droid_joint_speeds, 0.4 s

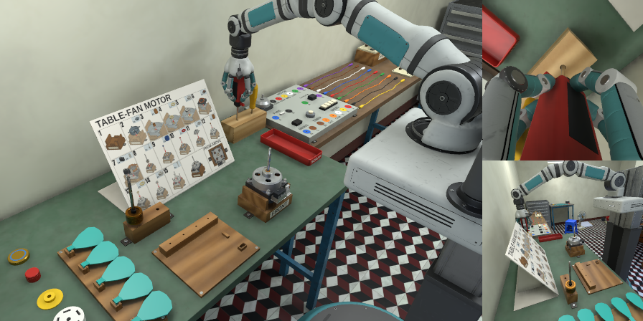R joints 10 67 49 0 64 1, 772 -123 172, 0 0 -100, 98 -19 0, 41, tips 0 -27 147, 25 -8 146, 15 23 146, -18 26 146, -28 -8 146. Torso joints 798. Base. Camera -83 823 761, 54 -62 -57, -73 -68 4

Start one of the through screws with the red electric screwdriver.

[-0.07, -0.58, 0.73, 0.00, -0.16, 0.07, 0.83, 0.000, 0.005, -0.007, -0.007, 0.002, -0.010, -0.005, -0.005, -0.010, 0.005, -0.008, -0.010, 0.008, 0.002, -0.010, 0.000, 0.000, 0.000, 0.000]
